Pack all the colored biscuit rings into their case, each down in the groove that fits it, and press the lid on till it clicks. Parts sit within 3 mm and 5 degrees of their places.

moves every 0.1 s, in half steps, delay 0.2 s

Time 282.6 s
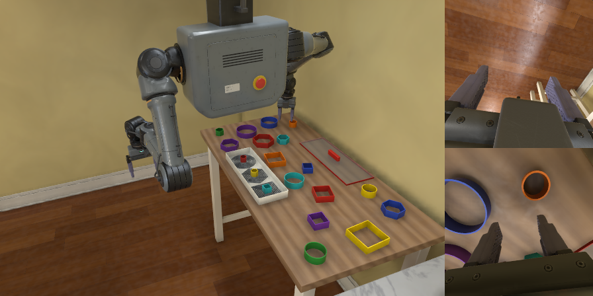C531 R579709674500600500595500470057e599593619 L406698539500600500592500539094e453651463

R521504517
hold
hold
hold
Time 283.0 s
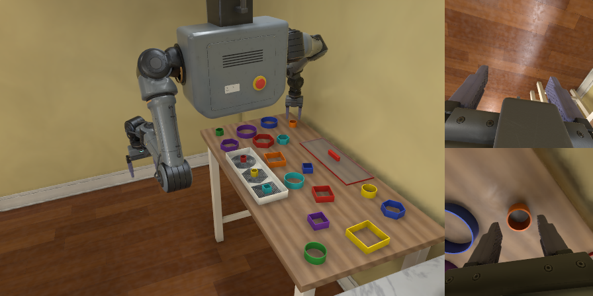C531 R589711681500600500597500477057e594596621 L406698539500600500592500539094e453651463

R502512501
R500524500
R498528499
R500526500
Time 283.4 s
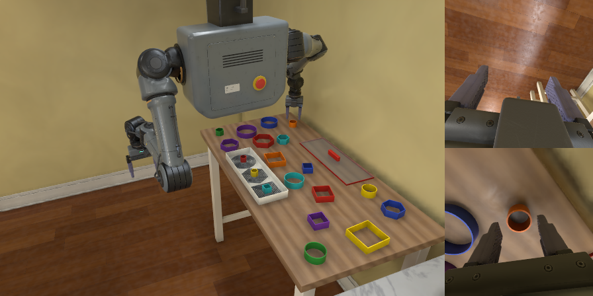C531 R589712681500600500597500476057e594597621 L406698539500600500592500539094e453651463

R502524501
R500522500502500501484
R498514499
R500506500
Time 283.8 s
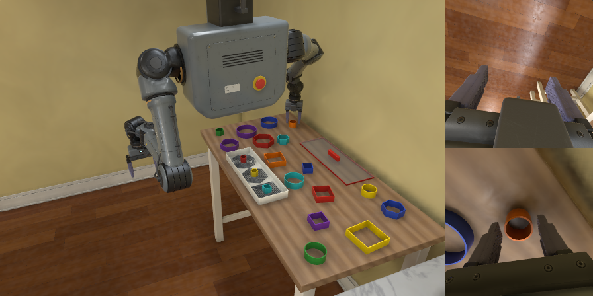C531 R589718681500600500597500476057e590601622 L406698539500600500592500539094e453651463

hold
hold
hold
R500500500500500500497
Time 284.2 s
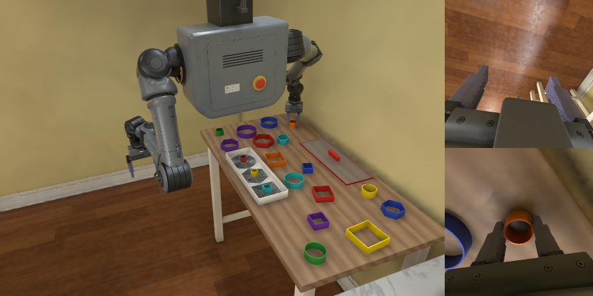C531 R589720681500600500597500476043e589603622 L405698539500600500592500539094e453651463

R500500500500500500497
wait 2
R500474500
R499444497
R495420492
R482416476
R457444451498500499500
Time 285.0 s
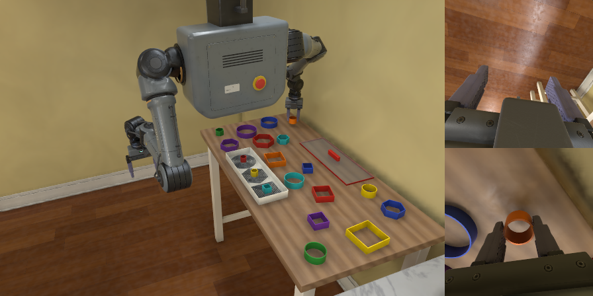C531 R589711680500600501597500476043e594598621 L406698539500600500592500539094e453651463

R438480427
R427500416e529488479
R428504414e521492485
R427502416e513498490
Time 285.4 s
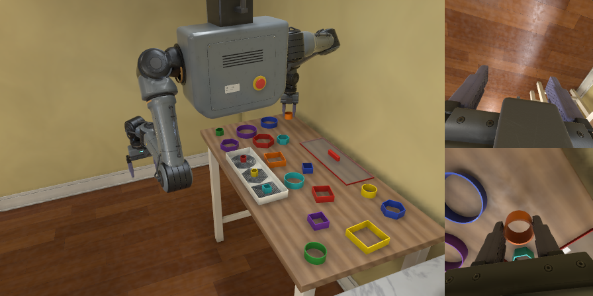C531 R578701668501600500597500476043e606589615 L405698539500600500592500539094e453651464

R429504417
R429504417
R427504416
R427504416
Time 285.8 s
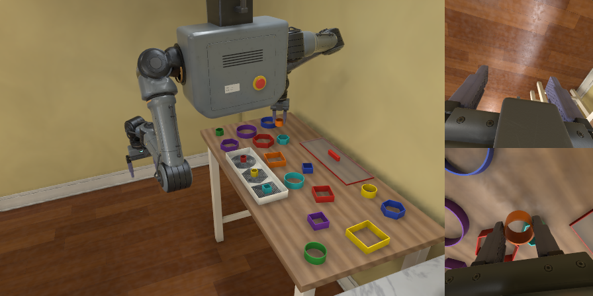C531 R563702649501600500597499476043e609588613 L405698539500600500592500539094e453651463

R429502417
R429502417e473514520
R429504417e465516525
R429504417e453524527
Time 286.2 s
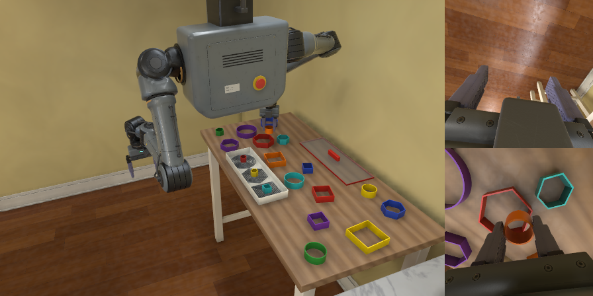C531 R547703630500600500597500476043e607591614 L406698539500600500592500539094e453651463

R429506417
R429508417
R429510417
R431514418
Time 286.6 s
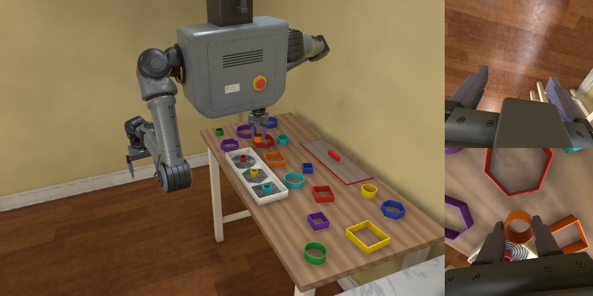C531 R531704612500600500597500476043e597597620 L406698539500600500592500539094e453651463

R433518423e411544519
R447516439
R462510455
R481504478
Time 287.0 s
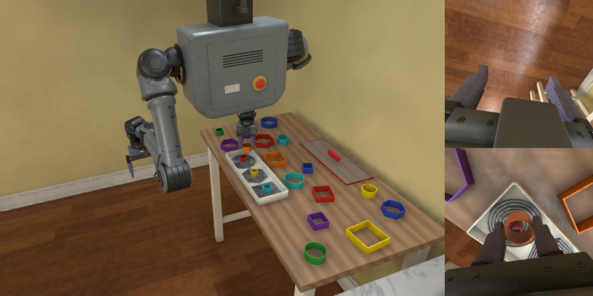C531 R516707594500600500597500476043e579607625 L405698539500600500592500539094e452651463

hold
R502500501
hold
R500504500
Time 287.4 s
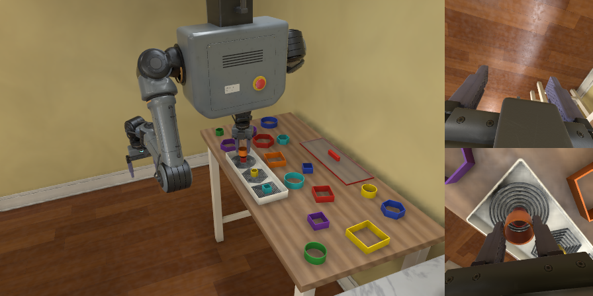C531 R513708590500600500597500476043e571610625 L406698539500600500592500539094e453651463

R500518500
R500534500
R501538498
R500534500
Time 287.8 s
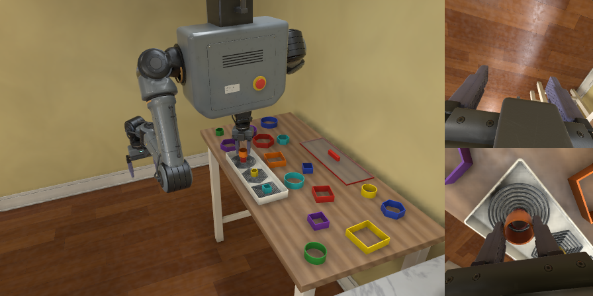C531 R513711590500600500597500476043e571611625 L406698539500600500592500539094e453651463

R500528500
R500520500500500500509
R500512500
hold
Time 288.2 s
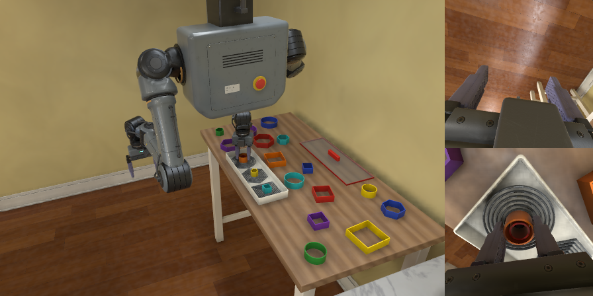C531 R513718589500600500597500476044e571615623 L406698539500600500592500539094e453651463

hold
hold
hold
hold
R500474500
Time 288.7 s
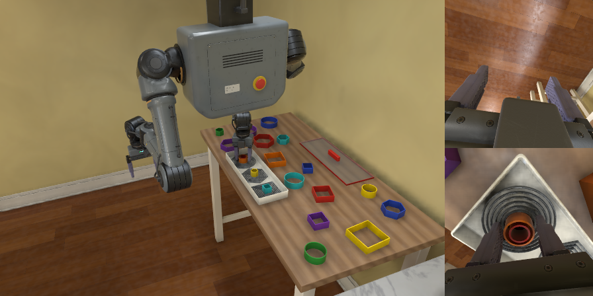C531 R513719589500600500597500476052e571616623 L405698539500600500592500539094e453651463

R499448504
R491438524500496500500
R481440550500492500505e491454522
R471464575501490498500e483458521
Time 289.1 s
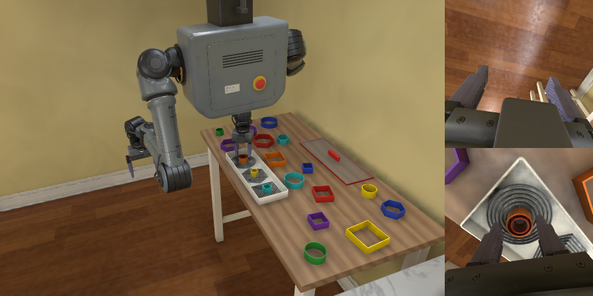C531 R512711590500600500597500477052e572613624 L406698539500600500592500539094e453651463

R465490591501488498500e482472514
R463504595500488500500e481482510
R463504597500486500500e477484510
R463504597500486500500e470486510
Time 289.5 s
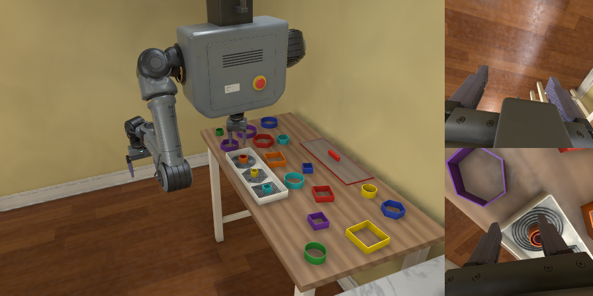C531 R505705608501600500599499485057e569605628 L405698539500600500592500539094e453651463

R463504597499486502500e464486510
R463504595500486500500
R463506597502484501500
R461508596502486501500
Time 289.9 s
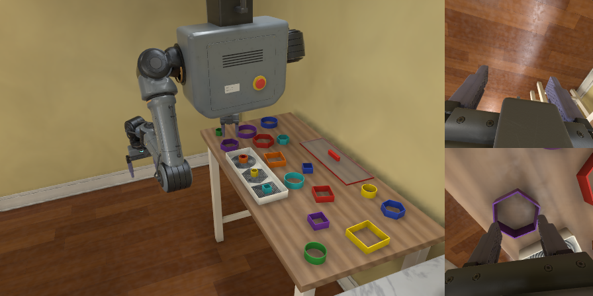C531 R496706632501600500600499497057e559601630 L406698539500600500592500539094e453651463

R465512596500488500500
R465514596500488500500
R465516590502488501500
R472514573502492501500
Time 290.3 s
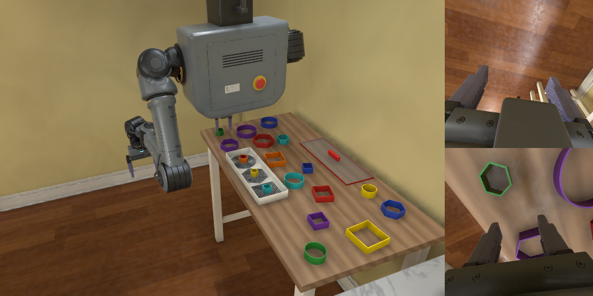C531 R489709651501600499600499507057e550601631 L406698539500600500592500539094e453651463

R482510551502494501500
R492506527
hold
hold
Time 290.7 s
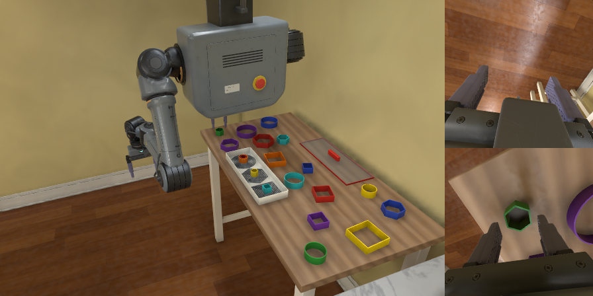C531 R483711665500600500599500513057e534603628 L405698539500600500592500539094e453651463

hold
R500510500
R500522500
R501526498
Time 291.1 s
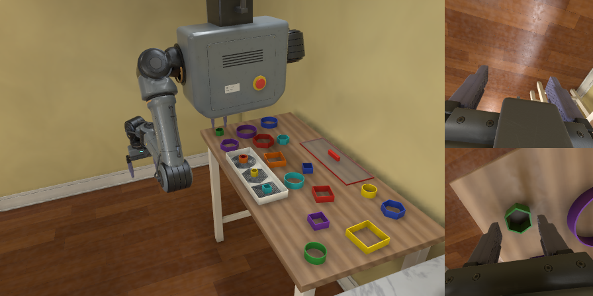C531 R483711665500600500599500513057e533603627 L406698539500600500592500539094e453651463

R501526498
R500524500
R500522500500500500483
R500516500
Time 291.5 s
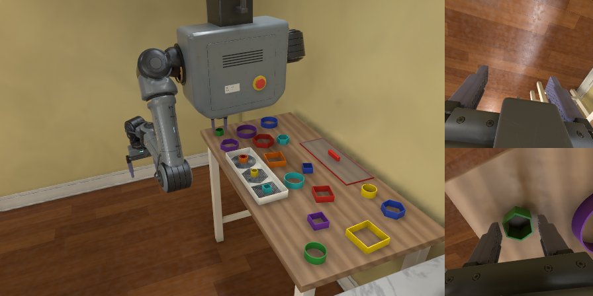C531 R483717665500600500599500513057e531606625 L406698539500600500592500539094e453651463

hold
hold
hold
hold
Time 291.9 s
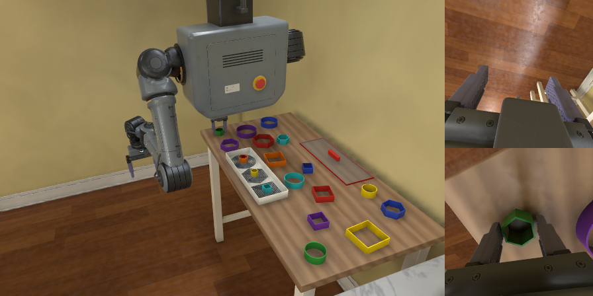C531 R483720665500600500599500513046e528609624 L405698539500600500592500539094e453651463

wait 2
R500482500
R500464500
R501444503
R500436500
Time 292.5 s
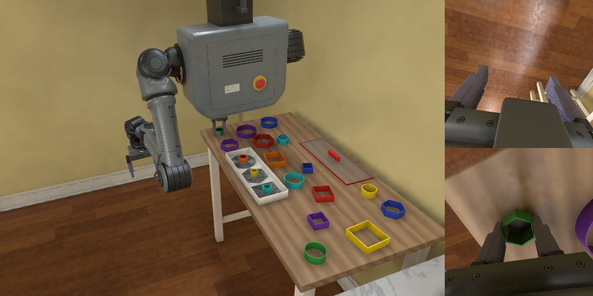C531 R483718665500600500599500513044e529608624 L405698539500600500592500539094e453651463

R500444500
R500462500
R500482500
R500494500
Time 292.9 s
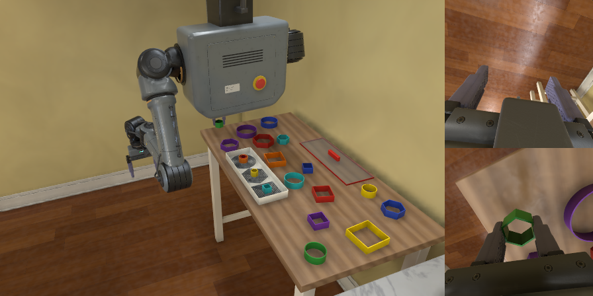C531 R483706665500600501599500513044e536600629 L406698539500600500592500539094e453651464

hold
hold
B499501499
B496505493
B489513482
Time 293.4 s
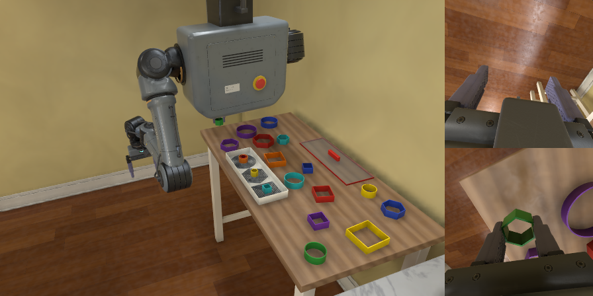C531 R483703665500600500599500513044e537599630 L406698539500600500592500539094e453651463

B481522469
B474531457
B469538448
B466544441
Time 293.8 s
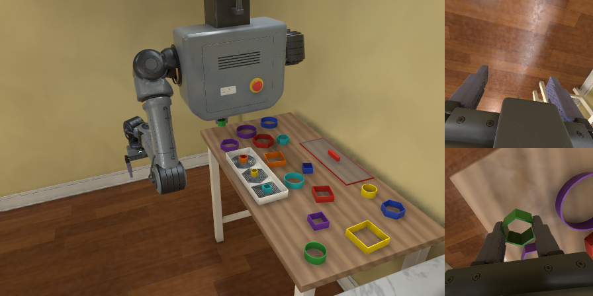C531 R488703660500600500600500508044e540599621 L404698538500600500594500534094e446651460

B463548436
B461550433
B461549433
B463547436
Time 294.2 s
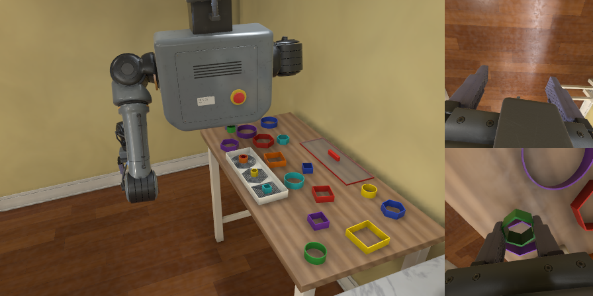C531 R501703639500600500599500490044e545599592 L397698534500600500599500517094e425651450

B467543441
B471538449
B476530459
B482521470
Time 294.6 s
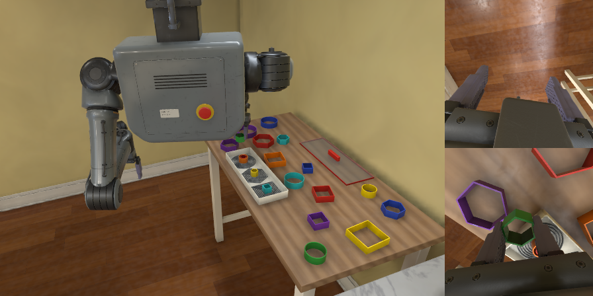C531 R511704613500600500595500470044e546599559 L388698531500600500600500497094e399651443

B489512482
hold
hold
R507498481500504500500 B500500500
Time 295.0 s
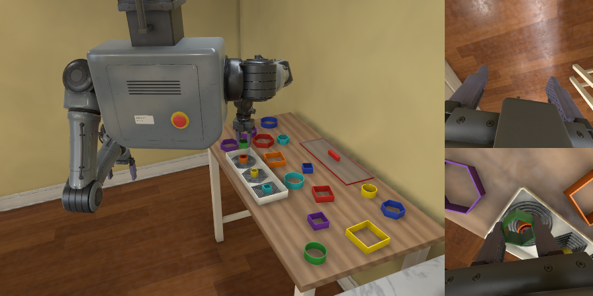C531 R514704600500600500592500461044e543599542 L384698530500600500599500487094e386651442

R510500452500510500500
R514504426500514500500
R520502415500518500500
R522502410499522502500
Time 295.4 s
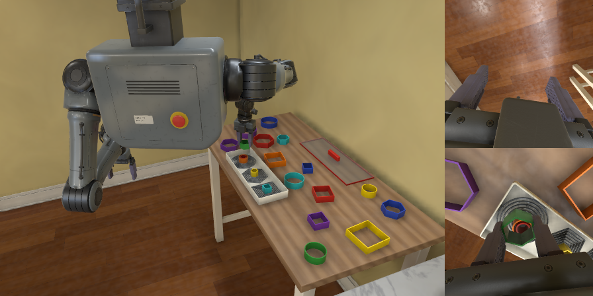C531 R516703595500600500590500457044e549599540 L384698531500600500599500487094e386651442

R520510405499522502500
R519516407498518499500
R519518413498516499500
R515516433500514500500
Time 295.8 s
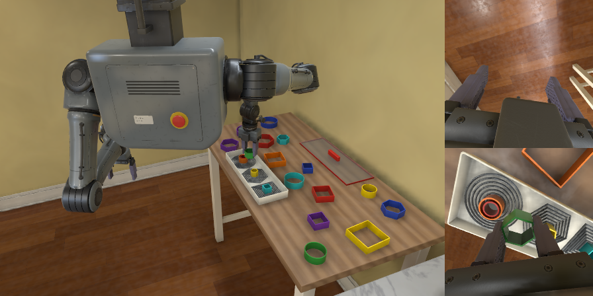C531 R520705575500600501583500444044e566600529 L384698530500600500599500487094e386651442

R509512454500510500500
R504506478e510498491
Re502494501
hold
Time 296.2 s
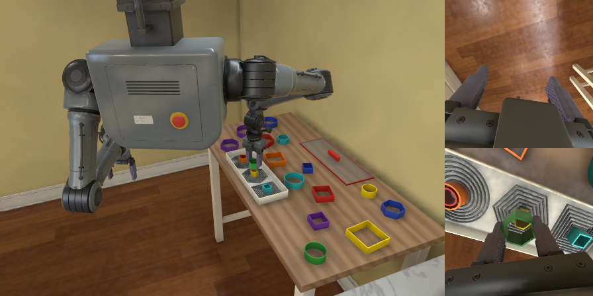C531 R524708560500600501576500435044e575602521 L384698530500600500599500487094e386651442

hold
R498518499
R498534499
R498540499
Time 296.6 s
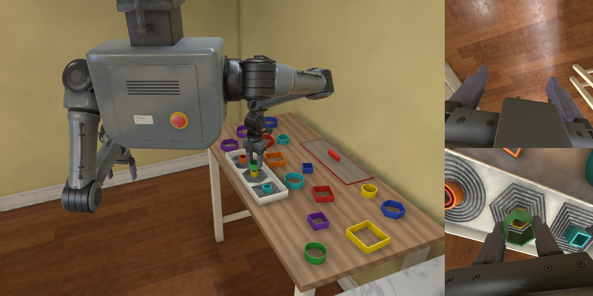C531 R524708559500600500576500435044e575602521 L384698530500600500599500487094e386651442

R500536500
R500528500
R500520500500500500510
R500510500500500500508
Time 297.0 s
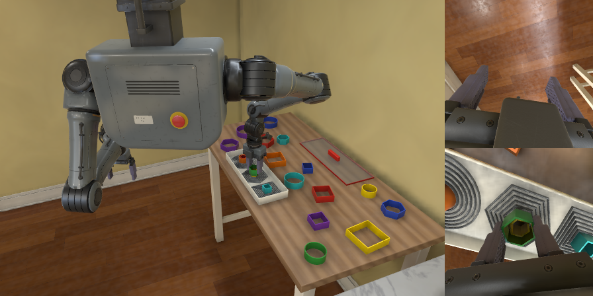C531 R524716559501600500576500435044e572606521 L384698530500600500599500487094e386651442

R501504503
hold
hold
R500500500
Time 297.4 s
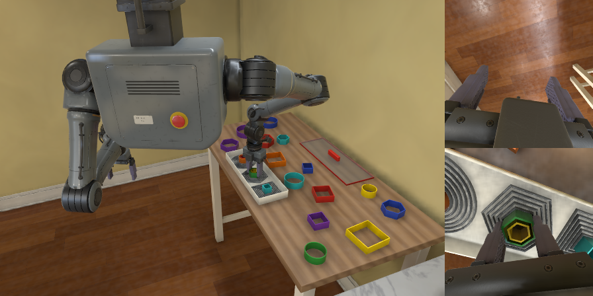C531 R523719559500600500576500435044e572607521 L384698530500600500599500487094e386651442

hold
hold
hold
R500474500
R505448498
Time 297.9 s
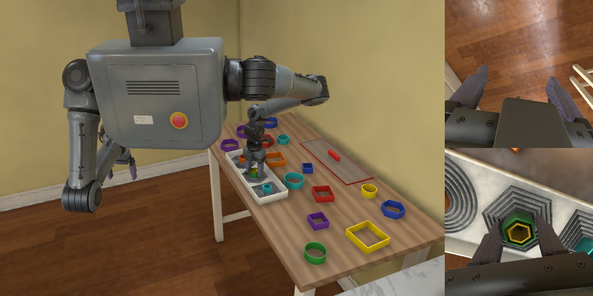C531 R524719559500600500576500435052e572607521 L384698530500600500599500487094e386651442

R529436492
R555440480500500500519
R579464473
R594490468
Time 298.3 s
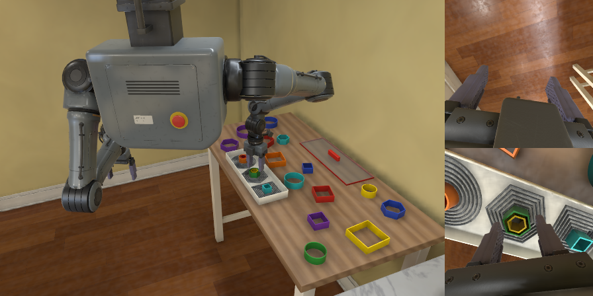C531 R526710558500600500576500435052e576603519 L384698531500600500599500487094e386651442

R600502464e551472434
R600502464
R602502464
R602504464
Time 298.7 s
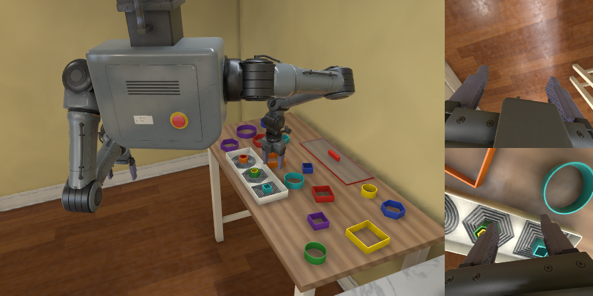C531 R546705551500600500576500435071e589596506 L384698530500600500599500487094e386651442

R602504464
R600502464
R602502462
R602502464
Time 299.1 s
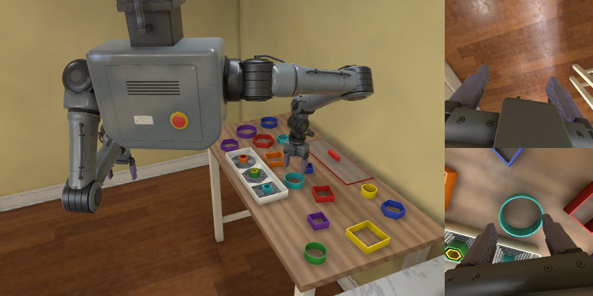C531 R569706543500600500576500435071e596592491 L384698530500600500599500487094e386651442

R599502465
R599502465
R602504464
R602506464500502500500
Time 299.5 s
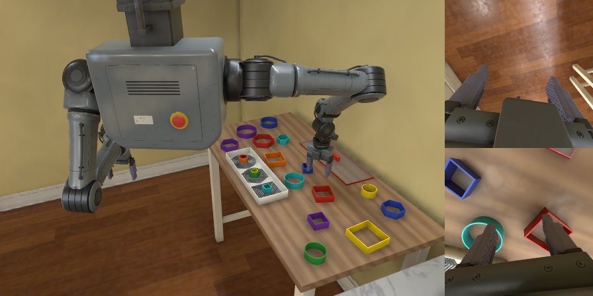C531 R591706536500600500576500435071e600588479 L384698530500600500599500487094e386651442

R599508465
R600510464e501498498
R599514465
R595514470
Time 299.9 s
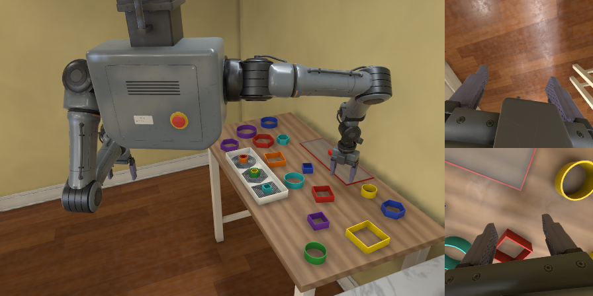C531 R614707528500600500576500435071e601587474 L384698530500600500599500487094e386651442

R575514473
R550510481
R527506491
hold
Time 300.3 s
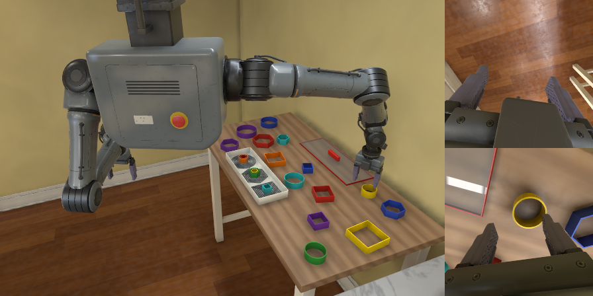C531 R634710521500600500576500435071e600590477 L384698530500600500599500487094e386651442

R500500500
hold
R500502500
R500518500
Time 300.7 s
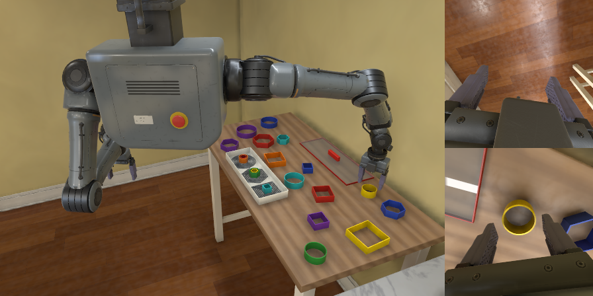C531 R638711520500600500576500435071e600591478 L384698530500600500599500487094e386651442

R500534500
R497538501
R499534502500500500483
R502520501
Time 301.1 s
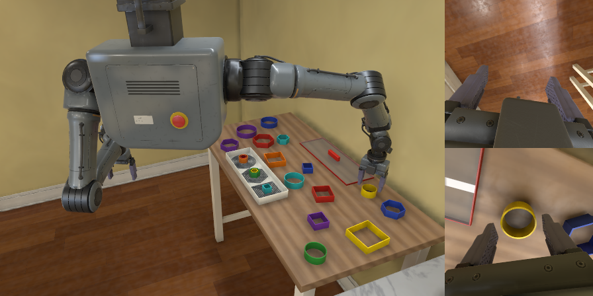C531 R638715519500600500576500435071e599593480 L384698530500600500599500487094e386651442

R501508498
hold
hold
hold
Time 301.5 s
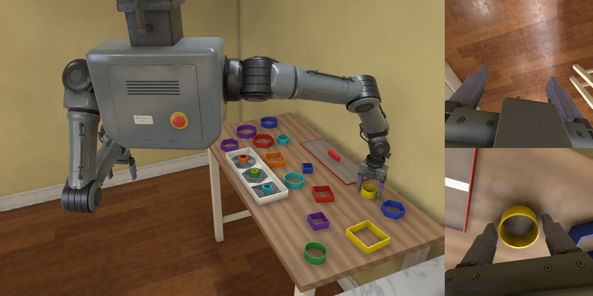C531 R638720520500600500576500435071e597597483 L384698530500600500599500487094e386651442

hold
hold
R500474500
R499444502
R491420507
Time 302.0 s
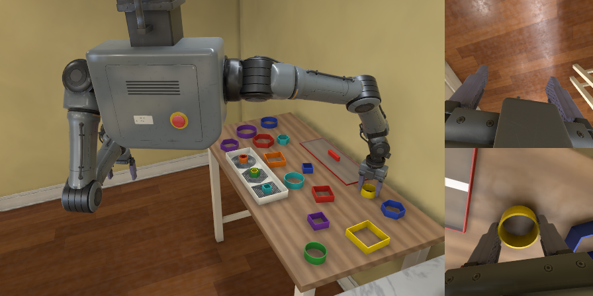C531 R637719519500600500576500435057e597597483 L384698530500600500599500487094e386651442

R470416516
R440444533
R415480547
R404498555
